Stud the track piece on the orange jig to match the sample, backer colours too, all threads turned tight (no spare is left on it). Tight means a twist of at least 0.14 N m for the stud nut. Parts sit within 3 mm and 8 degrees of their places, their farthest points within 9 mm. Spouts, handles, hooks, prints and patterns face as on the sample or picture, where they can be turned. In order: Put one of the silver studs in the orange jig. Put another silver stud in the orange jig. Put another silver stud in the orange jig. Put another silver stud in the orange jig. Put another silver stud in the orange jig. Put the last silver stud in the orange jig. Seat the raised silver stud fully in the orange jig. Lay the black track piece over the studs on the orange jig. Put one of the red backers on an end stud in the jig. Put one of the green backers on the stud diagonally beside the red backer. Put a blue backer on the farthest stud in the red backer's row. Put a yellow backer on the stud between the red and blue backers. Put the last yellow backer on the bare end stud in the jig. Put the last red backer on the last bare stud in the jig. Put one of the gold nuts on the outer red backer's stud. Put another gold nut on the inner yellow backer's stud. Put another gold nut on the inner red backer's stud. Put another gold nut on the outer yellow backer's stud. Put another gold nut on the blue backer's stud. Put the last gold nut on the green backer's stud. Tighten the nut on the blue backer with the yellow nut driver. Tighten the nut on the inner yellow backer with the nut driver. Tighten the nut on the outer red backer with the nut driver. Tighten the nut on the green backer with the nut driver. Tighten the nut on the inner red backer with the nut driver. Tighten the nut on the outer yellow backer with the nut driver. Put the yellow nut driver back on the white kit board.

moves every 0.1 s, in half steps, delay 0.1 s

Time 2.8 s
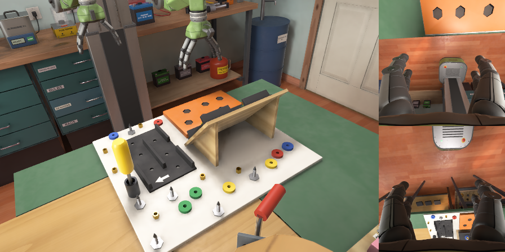C536 R403578499500600500589500545126t518426647i518574647m482574647r482426647e357543555 L500595485500600500410500456126t518574647i518426647m482426647r482574647e467548553

R499498502 L499498502
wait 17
R498500501500498500500 L496498501
R491504493498488499500 L486496498498496499500
R486510482497476497500 L470492496496490499500
R481520464495456496500 L445484489495484496500
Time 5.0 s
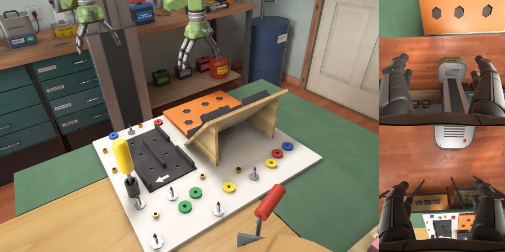C536 R402578498500600499587500550126t518426647i518574647m482574647r482426647e357543555 L498595484500600499411500454126t518574647i518426647m482426647r482574647e467548553

R478528446495440496500 L424478481493478494500
R473532428495430496500 L409474476491472493500
R466532414497426497500 L403474475490470493500
R460526406498426499500 L401472474491470493500
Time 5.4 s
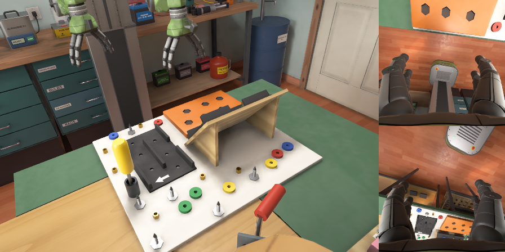C536 R398585485504600498557500582126t518426647i518574647m482574647r482426647e359547551 L483591480505600494421501439126t518574647i518426647m482426647r482574647e460551554

R452518405499428504500 L399472476491470493500
R440506412500428508500e513482433 L401472474491468493500
R431496422499426512500e506482441 L403474477492468492500
R425482443496424515500e499484458 L401472476494470492500
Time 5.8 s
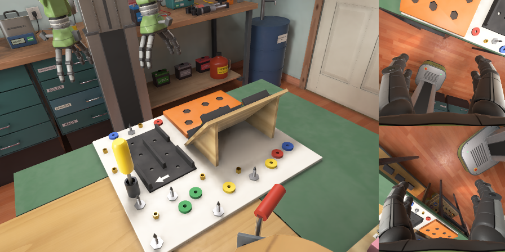C536 R387588466501600501507499600126t518426647i518574647m482574647r482426647e362544539 L462585474513599490437500422126t518574647i518426647m482426647r482574647e450551553

R423472462495422517500e495490480 L403472477494470492500
R426468475493422517500e491496493 L412476479494474492500
R431470479492422514500 L428478484496478493500
R438476478490420514500 L449484490497484495500
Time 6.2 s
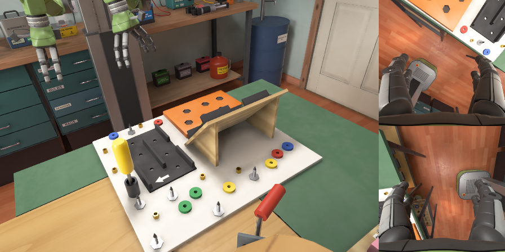C536 R371583457491599495453500588126t518426647i518574647m482574647r482426647e361541533 L443580469521597489454500411126t518574647i518426647m482426647r482574647e439548548

R443480474490420512500 L468490495497490497500
R445486468489420509500 L486496498498494499500
R446488464490422507500
R450490465490430506500 L501498502
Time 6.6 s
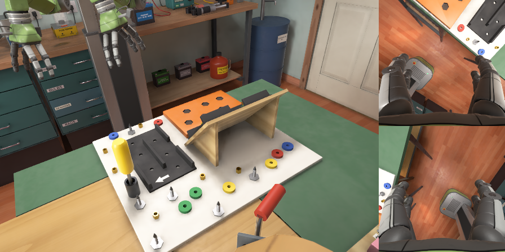C536 R358580450491598482412500548126t518426647i518574647m482574647r482426647e358540535 L437578467524596490461500408126t518574647i518426647m482426647r482574647e435545545

R457492469491440504500
R469496479493456502500
R481496486496472501500
R491496495498486501500
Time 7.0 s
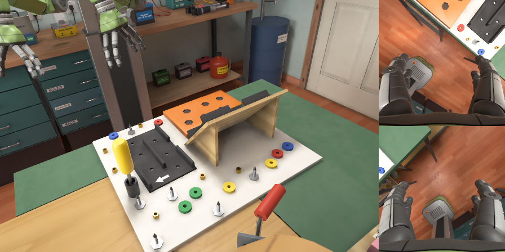C536 R350579443497597475401500511126t518426647i518574647m482574647r482426647e356540534 L437578467524596490460500408126t518574647i518426647m482426647r482574647e435545545

R498498501498494499500
hold
R501498502
R501498502
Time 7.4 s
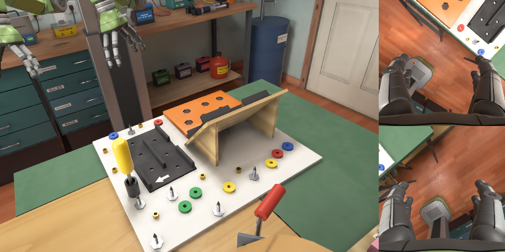C536 R349578443499597474400500506126t518426647i518574647m482574647r482426647e355540533 L437578467524597490460500408126t518574647i518426647m482426647r482574647e435545545

hold
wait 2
R503496505 L501498504
R502496507 L503496505
hold
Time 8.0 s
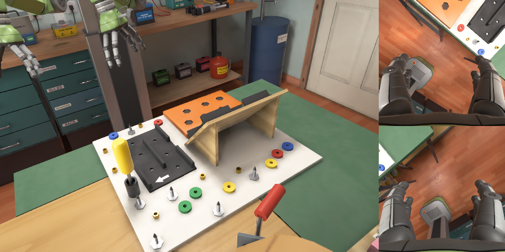C536 R350578443499597474400500506126t518426647i518574647m482574647r482426647e355540533 L437578467524597490460500408126t518574647i518426647m482426647r482574647e435545545

hold
hold
hold
B503497505
L501498504 B510492512
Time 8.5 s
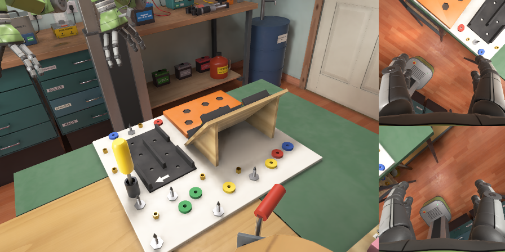C536 R350578443499597474400500506126t518426647i518574647m482574647r482426647e355540534 L437578467524597490460500408126t518574647i518426647m482426647r482574647e435545545

B517485522
B524480531
B531475539
B538470547
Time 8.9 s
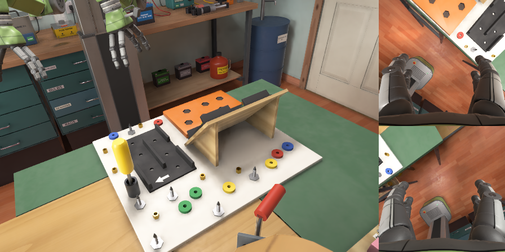C536 R358578431501596474400500499126t518426647i518574647m482574647r482426647e357540523 L444578462525596491467500406126t518574647i518426647m482426647r482574647e436545540

B543466554
B548463560
B551460564
B554458567
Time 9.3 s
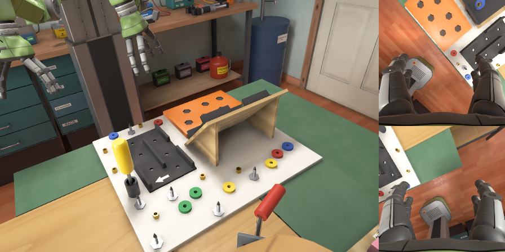C536 R381578404505597474401500483126t518426647i518574647m482574647r482426647e364540497 L460578448526596495483500401126t518574647i518426647m482426647r482574647e440545525

B556457569
B557456571
B557457571
B556457570
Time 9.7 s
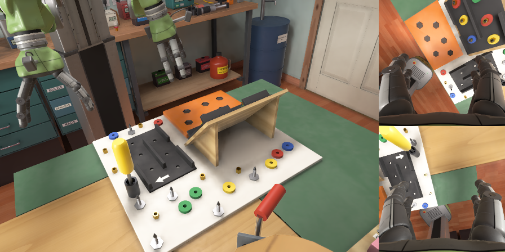C536 R416578376510597476407500463126t518426647i518574647m482574647r482426647e380540464 L485578435526597501503500400126t518574647i518426647m482426647r482574647e449545507

B554459567
B550461563
B546464558
B541467552
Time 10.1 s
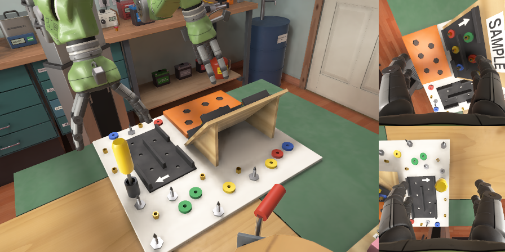C536 R453579357514597479416500446126t518426647i518574647m482574647r482426647e401540437 L510578428525597506522500403126t518574647i518426647m482426647r482574647e460545492

B536471545
B529476537
B523482529
B516487521
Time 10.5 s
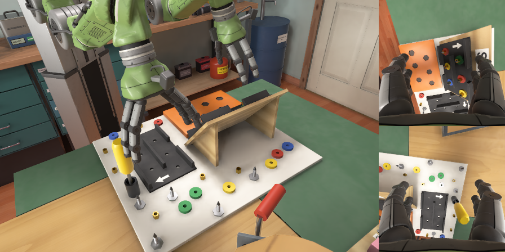C536 R479579349517597481423500436126t518426647i518574647m482574647r482426647e419540420 L526578426524597509534500406126t518574647i518426647m482426647r482574647e470545483

B508493511
hold
hold
hold
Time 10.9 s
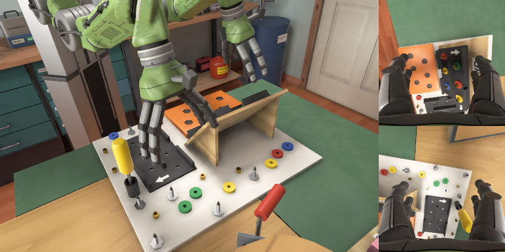C536 R485578348517597481425500434126t518426647i518574647m482574647r482426647e425540416 L530578427524597510537500407126t518574647i518426647m482426647r482574647e473545481

hold
hold
hold
hold
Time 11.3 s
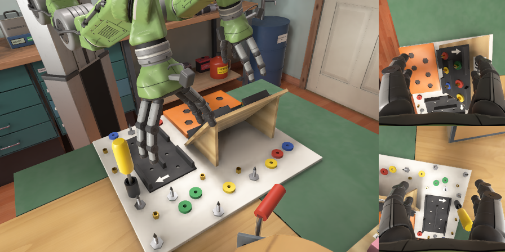C536 R485578348517597481425500434126t518426647i518574647m482574647r482426647e425540415 L529578427524597510537500407126t518574647i518426647m482426647r482574647e473545480

hold
hold
R497498502t500503500i500497500m500497500r500503500 L497498506t500497500i500503500m500503500r500497500
R497502499t500508500i500492500m500492500r500508500 L501498506t500492500i500509500m500509500r500491500
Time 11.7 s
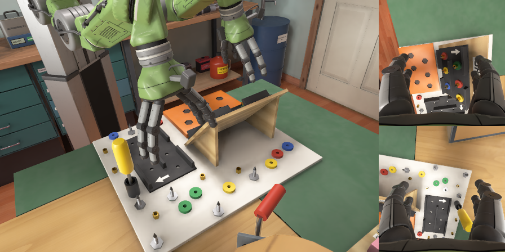C536 R485578348517597481425500434126t518426647i518574647m482574647r482426647e425540416 L529578427524597510537500407126t518574647i518426647m482426647r482574647e473545480

R498506497t500512500i500488500m500488500r500512500e503514494 L504500507499500503500t500488500i500512500m500512500r500488500e503496498
R497508495t500510500i500489500m500489500r500511500e503516494 L505500509t500489500i500511500m500511500r500489500e505498504
R495510491t500508500i500489500m500489500r500511500 L507500512t500492500i500511500m500511500r500489500e505502504
R492512490t500506500i500489500m500489500r500511500 L508500514499500503500t500494500i500511500m500511500r500489500
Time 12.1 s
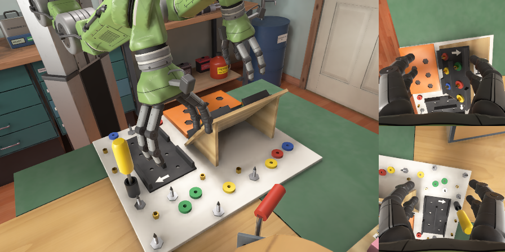C536 R485580346517597481425500434106t518439647i518561647m482561647r482439647e425542415 L531578428523597509537500407105t518561647i518439647m482439647r482561647e474545481

R490516490499500498500t500505500i500489500m500489500r500511500 L507500517497500504500t500495500i500511500m500511500r500489500
R490516487t500506500i500489500m500489500r500511500 L508500518497500504500t500495500i500511500m500511500r500489500
R491520484497500499500t500507500i500489496m500489496r500511496 L512500521497500504500t500493500i500511496m500511496r500489496
R490524483t500508500i500489492m500489492r500511492 L514500522498500505500t500492499i500511491m500511491r500489491
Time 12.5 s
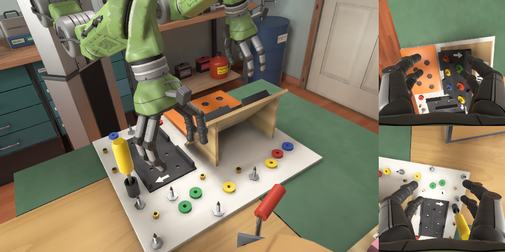C536 R483584343518596481425501434085t518446647i518547647m482547647r482453647e425544414 L533579431521597508537500407085t518554647i518453647m482453647r482547647e475545483

R491524480t500508500i500488486m500488486r500512486 L515500523498500505500t500491500i500512486m500512486r500488486
R488526479t500509496i500489487m500489487r500511487 L516500525498500505500t500491496i500512488m500512488r500488488
R488526479497500499500t500509492i500489491m500490491r500510491 L516502528498500505500t500491492i500511492m500511492r500489492
R488526479t500509489i500490496m500490496r500510496 L517502530497500506500t500491490i500510497m500510497r500490497
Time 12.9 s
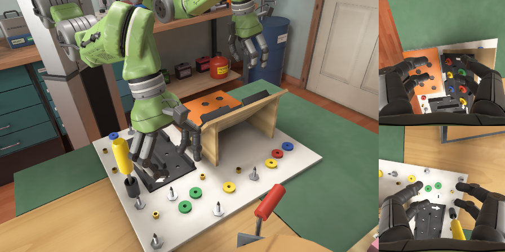C536 R481590338518596480425500434058t518457645i518531633m482531633r482469633e425546412 L536579435517598507537500407058t518542645i518469633m482469633r482531633e477545485

R488526479499500498500t500511487i500494499m500494499r500506499 L517502530497500506500t500489488i500506499m500506499r500494499
R489524481t500510491i500495500m500495500r500505500 L518500529497500506500t500490491i500504499m500504499r500496499
R488526479497502499500t500508495i500496500m500496500r500504500 L518500529498498505500t500492495m500502500
R488524479t500506499 L517500527498500505500t500494498i500501500m500501500r500499500
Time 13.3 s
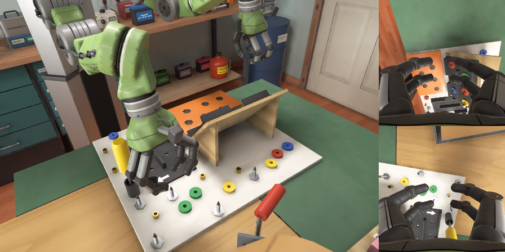C536 R479595334519596480425500434037t518471631i518523630m482524630r482476630e425548410 L540580441512599505537500407037t518529631i518476631m482476631r482524631e480545488

R488524479499500498500t500506500 L517502527498500505500t500500502
R489526481499500498500t500504500i500501500m500501500r500499500 L517502527497500506500t500496500
R488526479497500499500t500504499i500497499m500497499r500503499 L516500528496500505500
R489526481t500501500i500499500m500499500r500501500 L515500526497500504500
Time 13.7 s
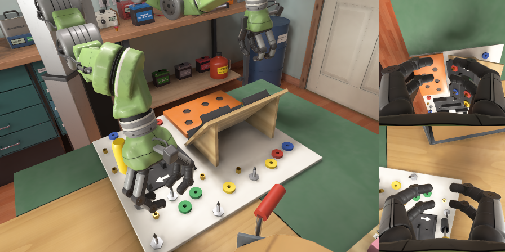C536 R477601329519596479425500434029t518477631i518522630m482522630r482478630e425549408 L544580446508600503537500407032t518525632i518477631m482477631r482523631e483544490

R488526482497500499500t500501499i500497499m500497499r500503499 L514500524498500505500
R488526482t500501501i500501501m500501501r500499501 L514500522498498505500
R489524481498500497500 L513500520497500504500
R489522481 L511500519497500504500
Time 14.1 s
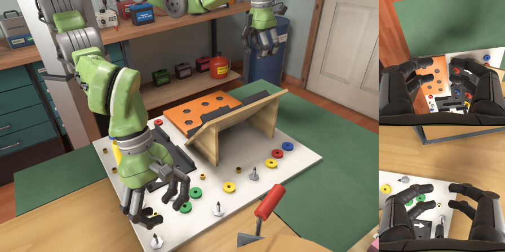C536 R475607324519596478425500434025t518479631i518520630m482520630r482480630e425551406 L547581450504600502538500407030t518523631i518477631m482477631r482523631e485544493

R489520481 L510500517
R491518484 L509500516499500503500
R493520488 L507500517499500503500
R492518490497500499500 L506498515499500503500
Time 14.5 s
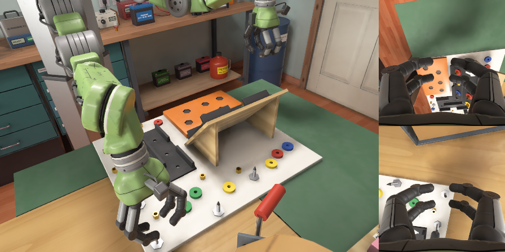C536 R473612320521595478425501434026t518479631i518521631m482521631r482479631e425552403 L549581453502600501537500407030t518523631i518477631m482477631r482523631e487543494

R494516494 L504500511
R496514497 L503500510498500501500
R498512501 L502498508
R499508503 L501498506
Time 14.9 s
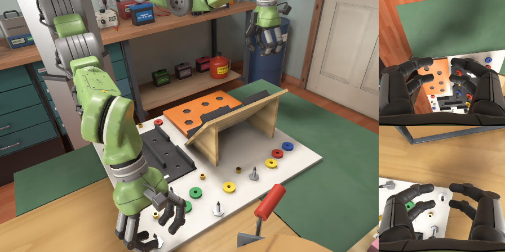C536 R472616318521595477425500434026t518479631i518521631m482521631r482479631e425553402 L551581455501600500538500407030t518523631i518477631m482477631r482523631e488543495

R499506503 L500498504
R499504503
hold
hold
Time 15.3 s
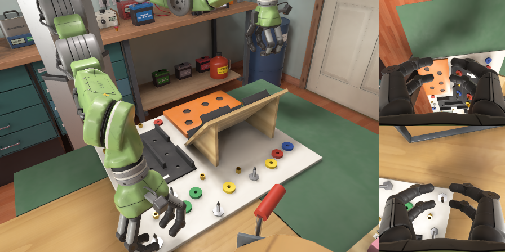C536 R472618318521595477425500434026t518479631i518521631m482521631r482479631e425554402 L551581455501600500538500407030t518523631i518477631m482477631r482523631e489543495

hold
R496510505t500505500i500495500m500495500r500505500
R492520507
R494528506i500495500m500495500r500505500
R497526504t500503500i500495500m500495500r500505500
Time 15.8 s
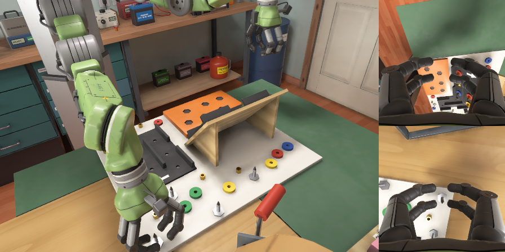C536 R472621318521595477425500434018t518483631i518517631m482517631r482483631e425554402 L551581455501600500538500407030t518523631i518477631m482477631r482523631e489543495

R499522503i500495500m500495500r500505500
R499512503t500503500i500495500m500495500r500505500
R497506504t500504500i500495500m500495500r500505500
Rt500504500i500495500m500495500r500505500
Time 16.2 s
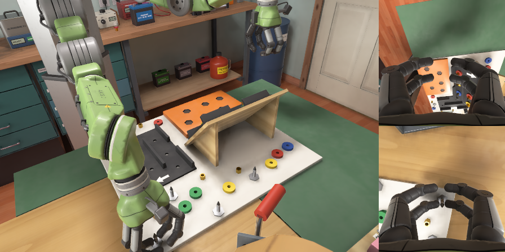C536 R472625319521595477425500434009t518486631i518512631m482512631r482488631e425556402 L551581455501600500538500407030t518523631i518477631m482477631r482523631e489543495

Rt500504500i500495500m500494500r500506500
Rt500504499i500494499m500500499r500500499
Rt500505500m500500499
Rt500505500
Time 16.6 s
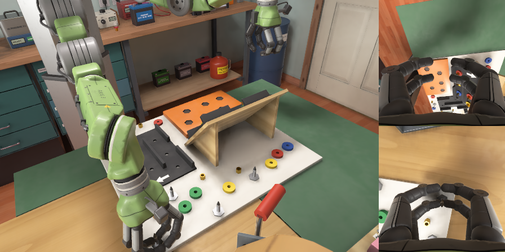C536 R472625319521595477425500434000t518491631i518506631m482510632r482490632e425556402 L551581455501600500538500407030t518523631i518477631m482477631r482523631e489543495

Rt500500499m500497499r500503499
Rt500500498i500497498m500495498r500505498
R499488503
R497474504t500502498i500496498m500495498r500506498
R499458507
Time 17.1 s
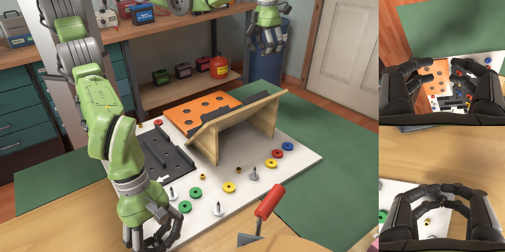C536 R472625319521595477425500434000t518492631i518505630m482510631r482490631e425556402 L551581455501600500538500407030t518523631i518477631m482477631r482523631e489543495

R504444511500502500500r500505498
R516434528500504500500t500502499
R528428551500506500500
R536430569501508502500
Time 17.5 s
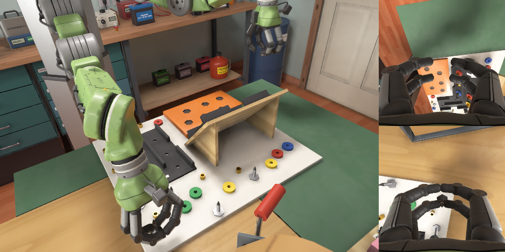C536 R473614321521595476424500435000t518492630i518504630m482510631r482491631e424554405 L551581455501600500538500407030t518523631i518477631m482477631r482523631e489543495

R543432577500508500500
R544434579500510500500
R544434579501510502500
R546434578503508501500
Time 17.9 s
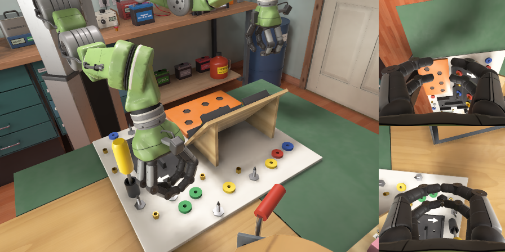C536 R482600336519595474420500440000t518492630i518504630m482510631r482491631e424552414 L551581456501600500538500407030t518523631i518477631m482477631r482523631e489543495

R546436578502508499500
R545442580502508499500
R546448587501508502500t500501499i500498499
R549460592501508502500
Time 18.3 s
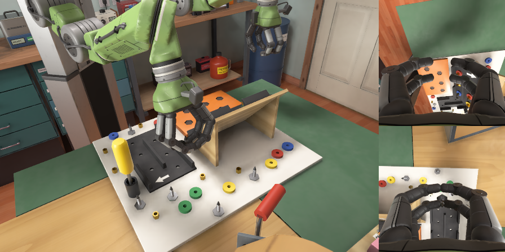C536 R491587352518595473417500445000t518492630i518504630m482510631r482491631e425548419 L551581455501600500538500407030t518523631i518477631m482477631r482523631e489543495

R548474594500506500500
R542490600502506499500
R531506602502506499500
R518520602502506499500
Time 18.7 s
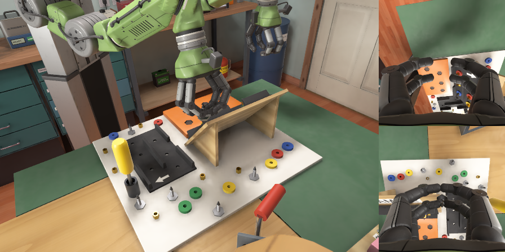C536 R501581372516595472414500449000t518491630i518504630m482510631r482491631e427547423 L551581455501600500538500407030t518523631i518477631m482477631r482523631e489543495

R501534600
R486546597501502502500
R473554591501502502500
R467558585502502499500
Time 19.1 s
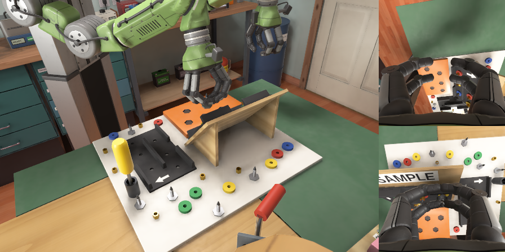C536 R502588393515595472412499452000t518491630i518504630m482510631r482491631e421550429 L551581456501600500538500407030t518523631i518477631m482477631r482523631e489543495

R462562581
R463566578
R461570574
R465570565
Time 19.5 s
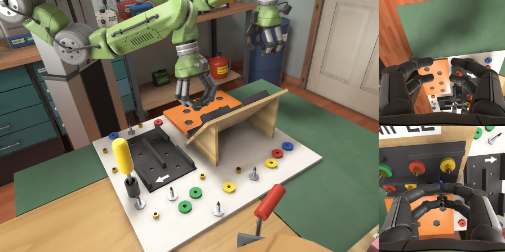C536 R495601410515595472412500453000t518491630i518504630m482510631r482491631e410555432 L551581456501600500538500407030t518523631i518477631m482477631r482523631e489543495

R473568550
R482558533
R491542517
R495524507
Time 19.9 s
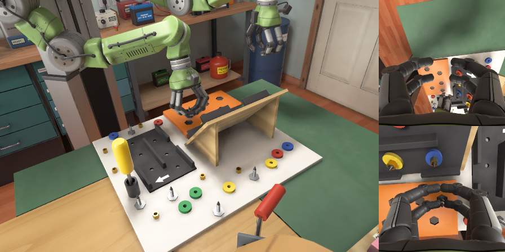C536 R490615420514595472412500453000t518491630i518504630m482510631r482491631e404560432 L551581456501600500538500407030t518523631i518477631m482477631r482523631e489543495

R498510501
hold
R498500501
hold
